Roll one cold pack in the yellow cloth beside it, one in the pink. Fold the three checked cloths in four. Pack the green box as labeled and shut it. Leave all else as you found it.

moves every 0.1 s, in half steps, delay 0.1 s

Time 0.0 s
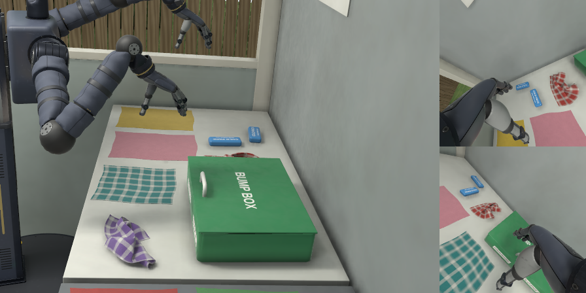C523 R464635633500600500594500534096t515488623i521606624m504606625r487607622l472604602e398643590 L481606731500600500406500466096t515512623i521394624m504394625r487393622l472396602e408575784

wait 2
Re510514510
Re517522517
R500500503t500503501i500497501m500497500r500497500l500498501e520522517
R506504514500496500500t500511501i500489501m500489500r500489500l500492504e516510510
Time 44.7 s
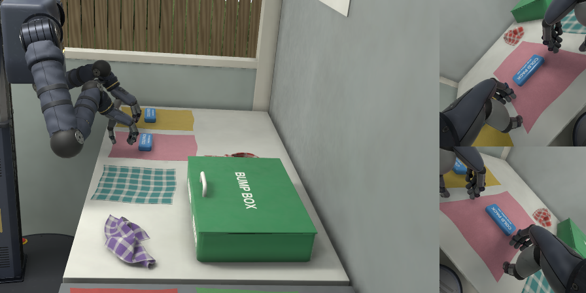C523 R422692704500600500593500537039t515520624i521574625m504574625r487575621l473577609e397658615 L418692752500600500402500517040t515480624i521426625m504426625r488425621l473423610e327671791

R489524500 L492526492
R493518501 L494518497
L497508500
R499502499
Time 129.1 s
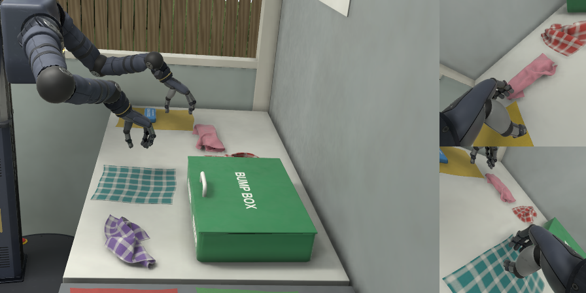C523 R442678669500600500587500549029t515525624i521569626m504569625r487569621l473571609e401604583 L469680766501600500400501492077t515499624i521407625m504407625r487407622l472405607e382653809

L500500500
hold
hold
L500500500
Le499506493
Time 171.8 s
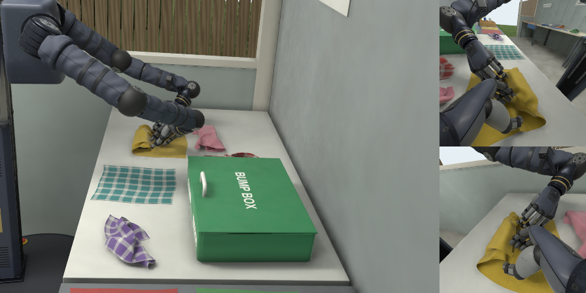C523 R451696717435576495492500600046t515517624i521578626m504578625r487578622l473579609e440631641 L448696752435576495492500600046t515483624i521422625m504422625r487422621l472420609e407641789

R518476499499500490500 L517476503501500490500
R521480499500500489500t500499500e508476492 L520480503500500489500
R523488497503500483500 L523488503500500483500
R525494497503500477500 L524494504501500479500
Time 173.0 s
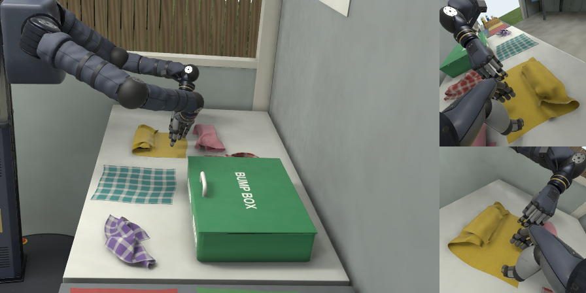C523 R469692716477597498492500600052t515513624i521580626m504581625r487581622l473583609e442622632 L466692754477597498492500600052t515486624i521420625m504419625r487419621l472417609e403641798

R534500497503500472500e501486490 L531500503503500475500
R531500497501500476500 L530500501501500476500
R524500499501500482500 L525500500500500480500
R517500500501500487500 L518500501501500487500
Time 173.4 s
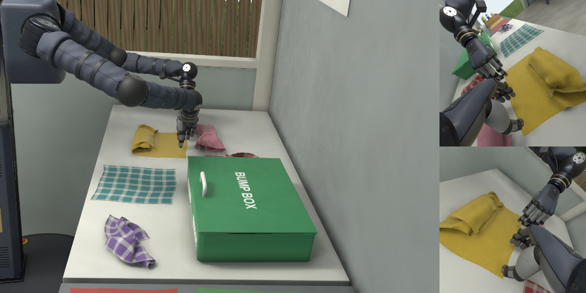C523 R476692716495600500492500600052t515513624i521580626m504581625r487581622l473583609e442620630 L473692755496600500492500600052t515486624i521420625m504419625r487419621l472417609e401641800

R508500500501500493500 L510500501501500493500
L503500500
hold
R500500500
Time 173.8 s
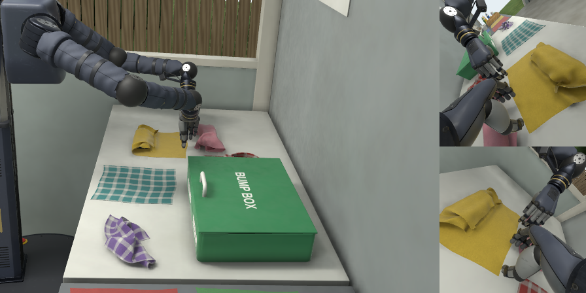C523 R478692716500600500492500600052t515513624i521580626m504581625r487581622l473583609e441620629 L475692755500600500492500600052t515486624i521420625m504419625r487419621l472417609e401641800

hold
R500504500 L499504501
R499508501 L499510501
R496514501 L499516501
R494518503 L497518500
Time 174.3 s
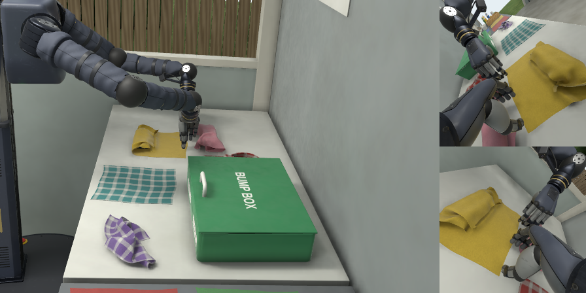C523 R478693716500600500492500600052t515513624i521580626m504581625r487581622l473583609e441620630 L475693755500600500492500600052t515486624i521420625m504419625r487419621l472417609e401642800

R494522503 L496520501
R496520504499500499500 L497520503e500500503
R497516503 L499516501
R499510501 L500510503
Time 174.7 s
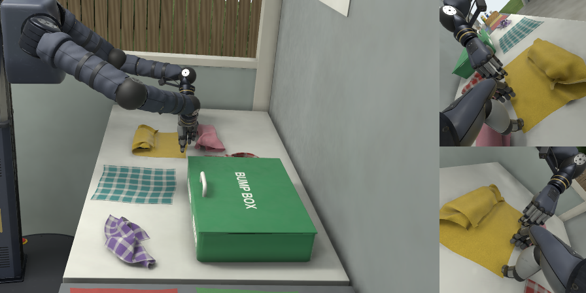C523 R477697716500600500492500600052t515513624i521580626m504581625r487581622l473583609e441622631 L474697755500600500492500600052t515486624i521420625m504419625r487419621l472417609e400643799

R497506500
hold
R500500500
hold
R500500500
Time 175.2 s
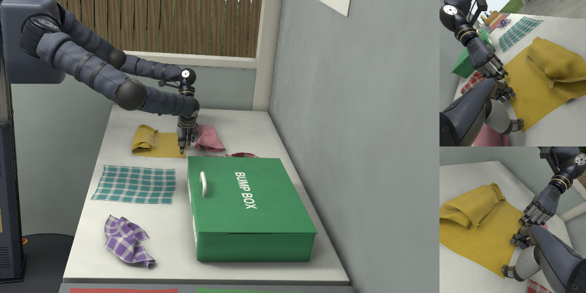C523 R477699716500600500492500600052t515513624i521580626m504581625r487581622l473583609e441623631 L474698756500600500492500600052t515486624i521420625m504419625r487419621l472417609e400643799

R500502500 L500502500
R500506500 L499506499
R500508500 L499510499
R500510500 L500512500
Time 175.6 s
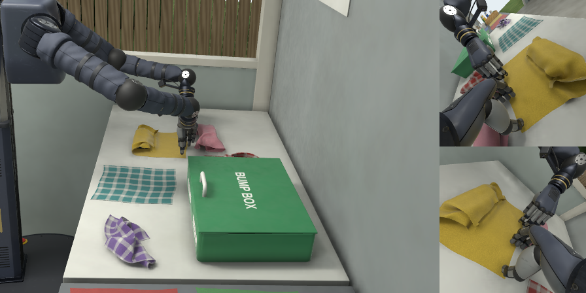C523 R477699716500600500492500600052t515513624i521580626m504581625r487581622l473583609e441623631 L474699755500600500492500600052t515486624i521420625m504419625r487419621l472417609e400643799

R500510500 L500510500
R500508500 L500508500
R500506500 L500506500
R499504501 L499504501
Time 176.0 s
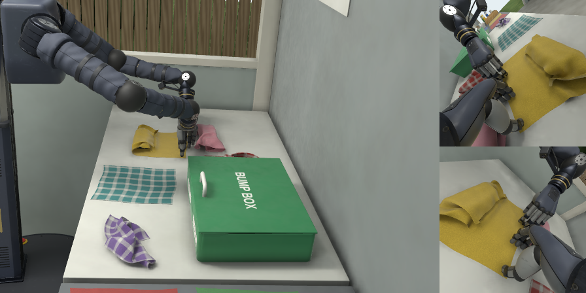C523 R477701716500600500492500600052t515513624i521580626m504581625r487581622l473583609e440625632 L474701756500600500492500600052t515486624i521420625m504419625r487419621l472417609e400643798

L499502501
R499502499499500501500
L500502500
R500502500m501500500
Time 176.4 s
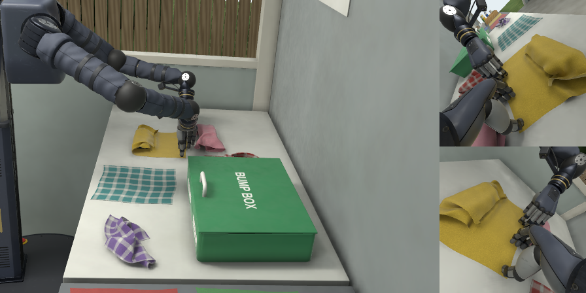C523 R477702716500600500492500600052t515513624i521580626m504581625r487581622l473583609e440625632 L474702756500600500492500600052t515486624i521420625m504419625r487419621l472417609e400643798

hold
Lm501501500
Ri500500499
Rt500504500i500496499m500496500r500496500l500496500 Lt500494500i500504500m500504500r501504500l500505500
Rt500505500i500495500m500495500r500495500l500495500 L500502500t500495500i500505500m500505500r500505500l500506500
R500502503r500495500 L500502497t500495500l500506500
Rt500504500i500496500m500495500r500495500l500495500 Lt500496500i500505500m500505500r500504500l500506500
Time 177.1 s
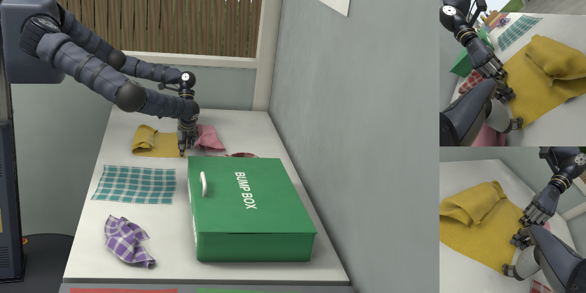C523 R477702717500600500492500600046t515517624i521576625m504578625r487577622l473579609e440625632 L474702755500600500492500600045t515483624i521423625m504423625r487423621l472422609e400643798

R500502503t500504500i500495500m500495500r500495500l500495500 L500502497t500496500i500505500m500505500r500505500l500506500
R500502503t500504500m500495500r500494500l500495500 L500502497i500505500l500506500
R500502503t500504500i500496500m500495500r500494500l500495500 Lt500496500i500505500m500505500r500504500l500506500
R501502501t500504500i500495500m500495500r500494500l500495500 L501504499t500496500i500506500m500505500r500504500l500505500
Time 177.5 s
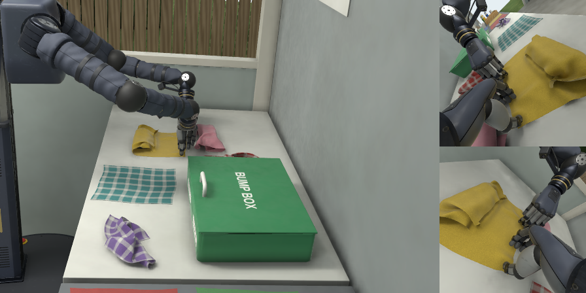C523 R476702717500600499492500600037t515520624i521572625m504573625r487571622l473574609e441625633 L474701754500600500492500600037t515479624i521426626m504428625r487428621l472429609e400643798

R501502501t500504500m500495500r500494500l500495500 L500504497t500496500r500504500l500505500
R500504503t500504500i500495500m500495500r500494500l500495500 Lt500496500i500506500m500505500r500504500l500505500
R501504504t500505500i500495500m500495500r500494500l500495500 L501504499t500496500i500507499m500505500r500504500l500505500
Rt500505500i500495500m500495500r500494500l500495500 L501504499t500496500r500504500l500505500
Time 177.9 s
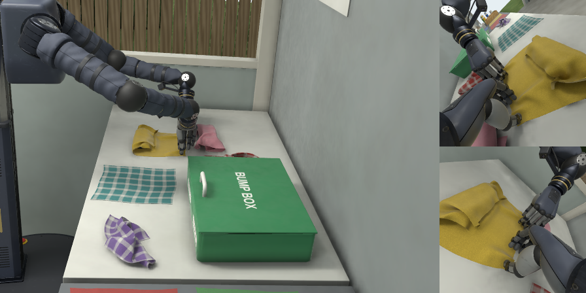C523 R476702718500600500492500600029t515524624i521567625m504569625r487563622l473567609e441625633 L474701754500600500492500600028t515475624i521430626m504434625r487433621l473436609e400644797

R501504501t500505500i500495500m500495500r500494500l500495500 Lt500496500i500507499m500505500r500504500l500505500
R501504501t500505500i500495500m500495500r500494500l500495500 L501504499t500495500i500506500m500505500r500504500l500505500
Rt500505500i500495500m500495500r500494500l500495500 Li500505500r500504500l500505500
R500504503t500505500i500495500m500495500r500494500l500495500 L501502496t500495500i500504500m500505500r500504500l500505500
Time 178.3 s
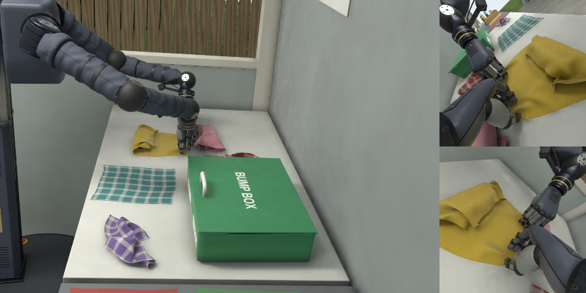C523 R476701719500600499492501600018t515530625i521561625m504563625r487556622l473561609e441625634 L474701753500600500492500600017t515470624i521437625m504440625r487437621l473442609e401643797

R500504503t500505500i500494500m500495500r500494500l500495500 L501504496t500495500i500505500m500505500r500504500l500505500
R500504503t500505500i500494500m500495500r500494499l500495500 L501504496t500495500i500505500m500505500r500504500l500505500
R500504503t500506500i500494500m500494500l500495500 L500504497t500495500i500505500m500505500r500504500l500505500
R500504503t500507499i500493499m500494499l500495500 L500504497t500495500i500506500m500505500r500504500l500504500
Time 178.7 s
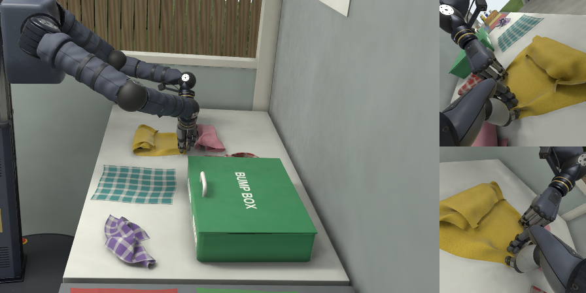C523 R476701720500600499492501600009t515534625i521556626m504559626r487549622l473555609e441625634 L474701752500600500492500600007t515465624i521441626m504445625r487442621l472448609e401644797

R500504503t500508499i500492498m500494499l500495500 L500504497t500495500i500506500m500505500r500504500
R500504503t500508499i500492498m500495500l500496500 L500504497t500494500i500507500m500505500r500504500
R501504504t500503499i500498499m500495500 L500504497t501494500i500508499m500505500r500505500
R501504504m500495500 L501504496i500508498r500505500
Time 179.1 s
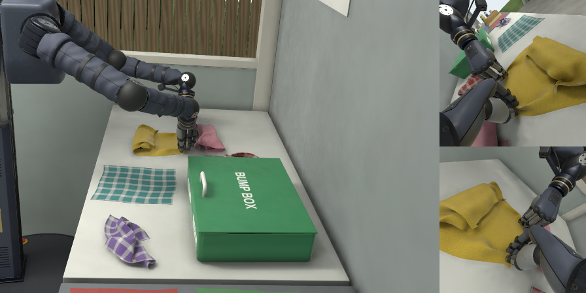C523 R476701720500600499492501600001t515536626i522553626m504552626r487547621l472550609e441625635 L474701752500600500492500600000t514462625i521447626m504449626r487447621l472451609e401644796

R501504504t500507498i499496498m500499499 Lt501491497i499505498m500503498r500505500
R501504504t501512497i499495498m500499498 L501506496t502485495i499507497m500505497
R500504503t502516496i499494498m500498498 L501506496
R499504504 L501506496
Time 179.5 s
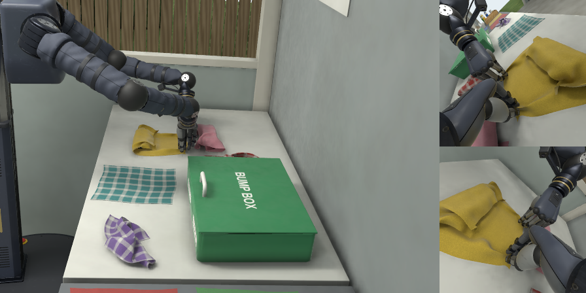C523 R476701721500600499492501600000t514536625i521549625m504551625r487547621l473549609e441625636 L474701751500600500492500600000t514463626i521451625m504451626r487453621l472451609e401644796

Rm500498499 L501506496
R500506506 L501506496
Re503494503 L501506496
R501504504t501514496 L501506496
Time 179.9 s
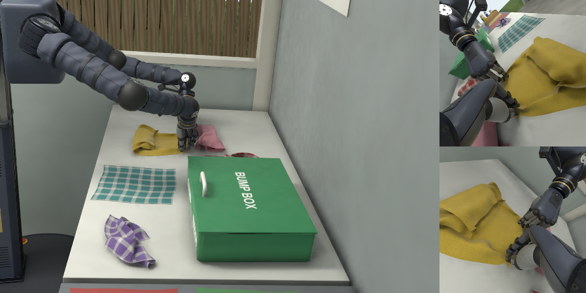C523 R476701722500600499492501600000t515537625i521550626m504552625r487547621l473549609e442625636 L474701750500600500492500600000t514463626i521451625m503451626r487453621l472451609e401644796

hold
R500506503
hold
hold
L501506499
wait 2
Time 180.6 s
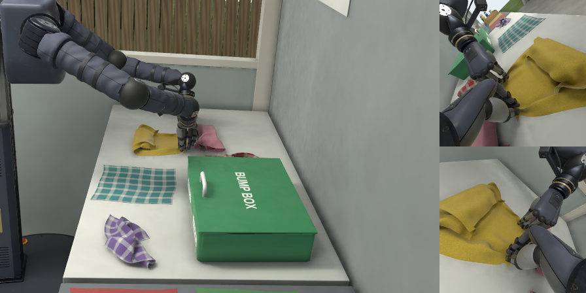C523 R476701722500600499492501600000t515537625i521551626m504552625r487547621l473549609e442624637 L475701750500600500492500600000t514463626i521451625m503451626r487453621l472451609e401644795

hold
Le496510490
Le493518479
Le491522475
Le493520473
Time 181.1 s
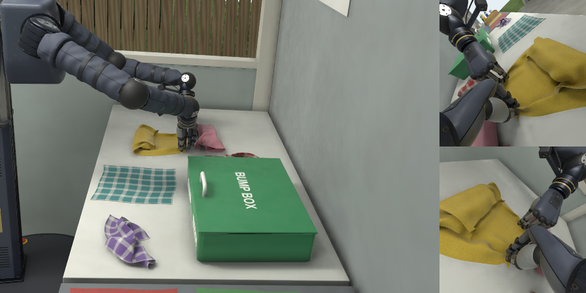C523 R476701722500600499492501600000t515537625i521551626m504552625r487547621l473549609e442624637 L475701750500600500492500600000t514463626i521451625m503451626r487453621l472451609e401645793

L500506500e494516477
Le497508486
hold
hold
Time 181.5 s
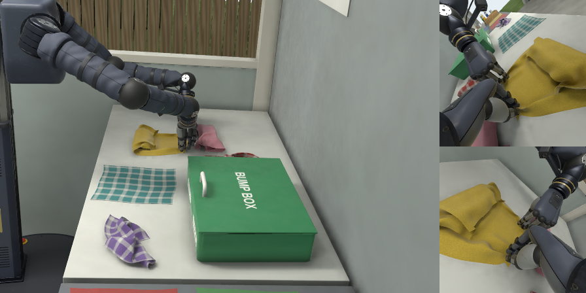C523 R476701722500600499492501600000t515537625i521551626m504552625r487547621l473549609e442624637 L475701750500600500492500600000t514463626i521451625m503451626r487453621l472451609e400648789

R499496501500500497500 L500496500500500497500
R497484500501500493500t502519493i499490496m500495498 L497484500500500494500t503479493i499508497m501506497
R494468500503500489500t503525490i499487495m500494498 L493468499501500490500t504472489i498511495m501507496
R489456500503500486500t503525489 L487456499501500484500i498512495
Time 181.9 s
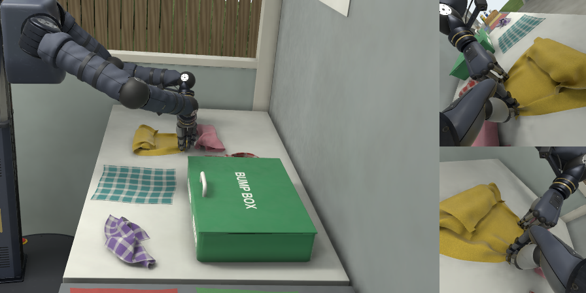C523 R476700722502600499492501600000t514538625i521551626m504550624r487547621l473549609e442623635 L474700750502600500492500600000t514463626i521451625m503452626r487453621l472451609e398649790

R480450500503500483500t503525490i499486494 L479452499500500483500
R476450499501500482500 L475452500500500483500
R469454497501500482500 L470454499501500482500
R463458497501500482500 L465458499501500482500
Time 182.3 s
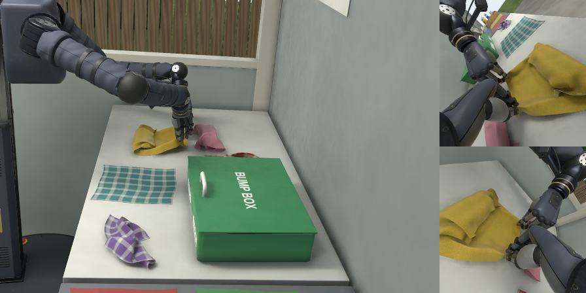C523 R473690722514599501492500600000t515540625i522551626m504550625r487547621l473549609e442616628 L471690750514599501492500600000t513461625i520450626m503452625r487453621l473451609e392653796

R456462496501500482500m501495497 L458462497501500482500
R452466497501498482500 L452466497500500480500
R449474497501498482500e489498477 L448474499501500482500
R446480497501500482500 L446480497501500482500
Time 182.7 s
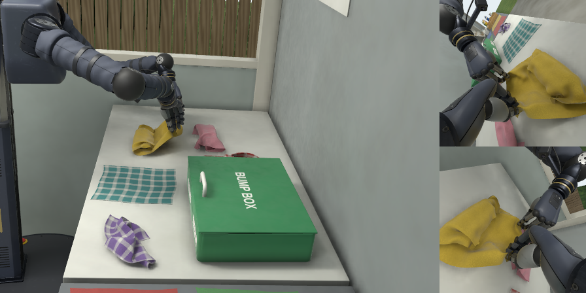C523 R465682721528596502492500600000t515541625i522552626m504550625r487547621l473549609e440613622 L463681749529596502491500600000t513461625i520450626m503452625r487453621l472451609e382657803

R443484497501500482500 L445486496501500482500
R443488494501500482500 L442490496501500482500
R442496496501500482500 L441496497501500482500
R442504496501500482500 L441502497501502482500
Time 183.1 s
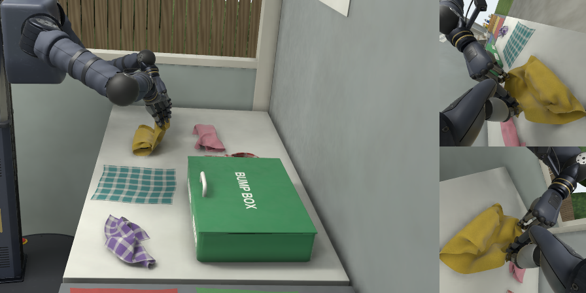C523 R454678720541591503492500600000t515541625i522552626m504550625r487547621l473549609e437616617 L452678749542591504491500600000t513461625i520450626m503452625r487453621l472451609e369660808

R442510496501500482500 L442510496501502482500
R443514497500500480500 L443514497501500482500
R445518496501500479500 L443520497501500482500e417508507
R446524497503500480500 L446524497501500482500
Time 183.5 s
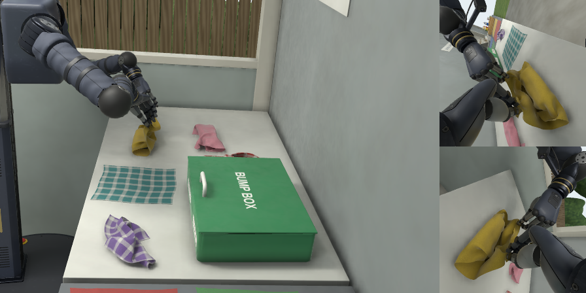C523 R442679719553585504492500600000t515541625i522552626m504550625r487547621l473549609e432625615 L440679748554584504492500600000t513461625i520450626m503452625r487453621l472451609e353662812

R450532496503500480500e472548506 L450532496503500480500
R455538497501500479500 L455540497503500480500
R463544497501500479500 L462546499501500479500
R470548499501500479500 L470548499501500479500
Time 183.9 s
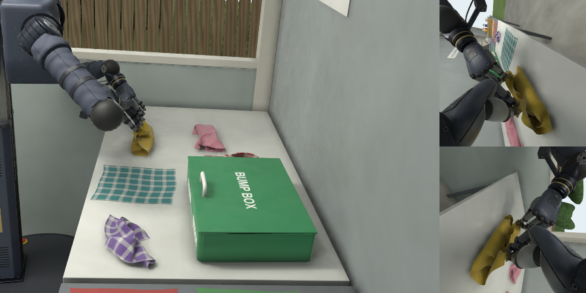C523 R432685719565576506492500600000t515541624i522552626m504550625r487547621l473549609e426636616 L429685747565575506492500600000t513461625i520449626m503452625r487453621l472451609e335662813

R476550499500500480500 L476548499501500482500
R482548499501500482500 L482548499501500482500
R490540499501500484500 L489540500501500484500
R494528500500500489500 L494530500501500490500
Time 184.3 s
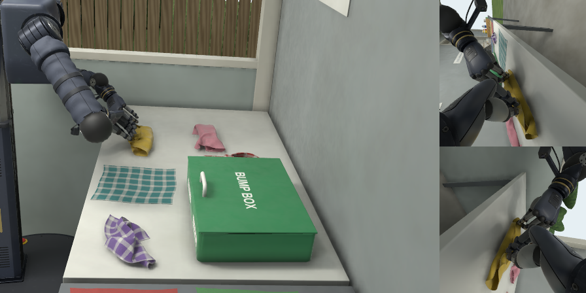C523 R427695718575566506492500600000t515542624i522552626m504550625r487547621l473549609e418646617 L425695747576565506492500600000t513461625i520449626m503452625r487453621l472451609e323660812

R497516500 L497516500
hold
hold
L503500500
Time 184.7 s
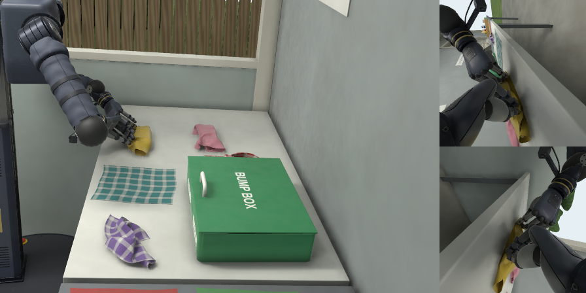C523 R426698718579561506492500600000t515542624i522552626m504550624r487547621l473549609e415648617 L424699747579561507492500600000t513461625i520449626m503452625r487453621l472451609e321660812

hold
hold
R500502497 L497502500
R497502497 L496502501
R493504496 L492502503
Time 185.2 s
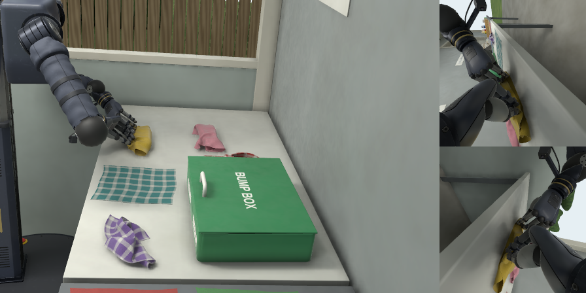C523 R426699718579561506492500600000t515542624i522552626m504550624r487547621l473549609e415648617 L424699747578562507492500600000t513461625i520449626m503452625r487453621l472451609e321660812

R490504493 L489502506
R489502492 L489502506
R489502494 L487502504
R490502496 L489502503
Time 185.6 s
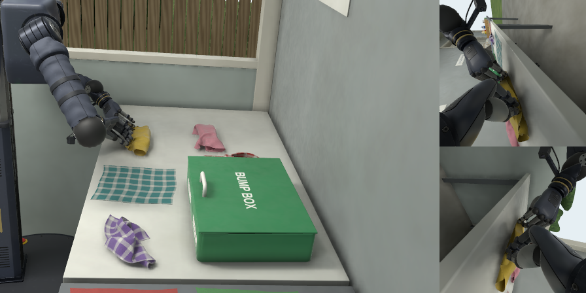C523 R424699717578562506492500600000t515542624i522552626m504550625r487547621l473549609e414649616 L422699748578562507492500600000t513461625i520449626m503452625r487453621l472451609e319658813

R493502496 L493502504
Re506496500
L500500500
hold
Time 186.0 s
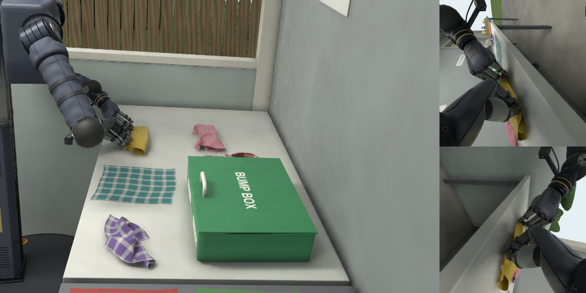C523 R422700716578562506492500600000t515542624i522552626m504550625r487547621l473549609e413649616 L420699749578562507492500600000t513461625i520449626m503452625r487453621l472451609e318657814

hold
Rt503521491m500495498 L499500501
R500500497t502513494i498492497m500501499r500505501l499505501 Lt504483494i500506498m501500499r500495501l499495501
R500500494t501496499i499506500m500511501r499515501l498513501 L499500504t503501498i501490501m500488500r499485501l498487501
R500500494t500484500i499516501m500517501r500518501l499519500 L499500507t502513499i501484500m500485500r500482501l499481500
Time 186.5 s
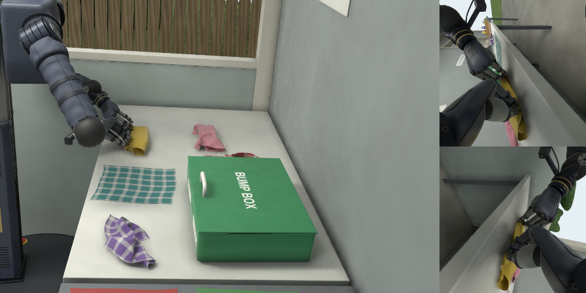C523 R423699716578562506492500600000t515542624i522552626m504551625r487548621l472550610e414648616 L420699749578562507492500600000t513461625i520449626m503452625r487452622l472450609e317657814

R499500493t501482500i500517499m500516500r501512500 L499500507t502516499i500481500m501481500r501488500l500485500
R500500492m500510500r501510499l501508499 L499500507i500487497r501490499l501492499
R500500492t500494500i500505499l501505499 L499500507t500506500i500494498m501493500l501495499
R501500493 L499498507i500499499
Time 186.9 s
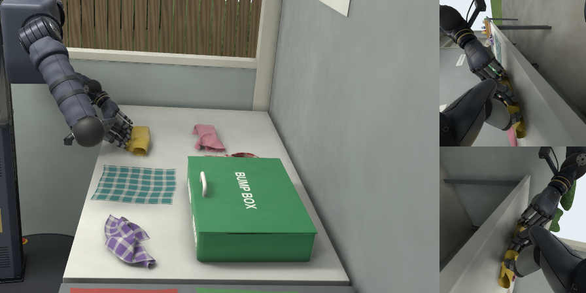C523 R422699715578562506492500600028t515526624i521568626m504568625r488565622l472568610e413648615 L420700750578562507492500600027t515474624i521432626m504432625r488435622l472432610e317656815

R500500494 L500500506
L500500506
Rl500501500 L500500503e496500499
Le496502496
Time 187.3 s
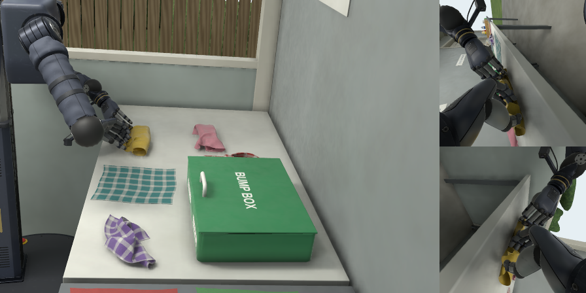C523 R423699714578562506492500600030t515524624i521569626m504569625r487569621l472571609e413647613 L420700751578562507492500600030t515476624i521431625m504431625r488431621l472429609e317655817

hold
hold
hold
R496494499500500503500t500491500i500509500m500509500r500509500l500508500 L496494499499500501500t500509500i500491500m500491500r500490500l500490500
R490488499500502506500t500489500i500511500m500511500r500512500l501509500 L492488500499498504500t500516500i500484500m500484500r500486501l501485501
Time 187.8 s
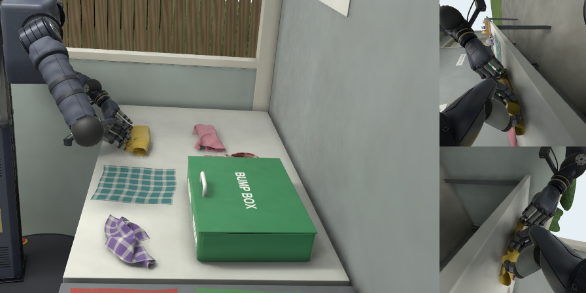C523 R423699713578562506492500600030t515524624i521569626m504569625r487569621l472572609e413647613 L420699751578562507492500600030t515476624i521431625m504431625r488431621l472429609e317655816

R489482497500504508500r500510500 L489482500500496508500t500515500r500486500
R489478497500504511500l500505500 L487478501499496513500i500491500r500491500
R494474494499506516500 L492476500499494516500l500497499
R504474493499508521500 L499476501497490517500
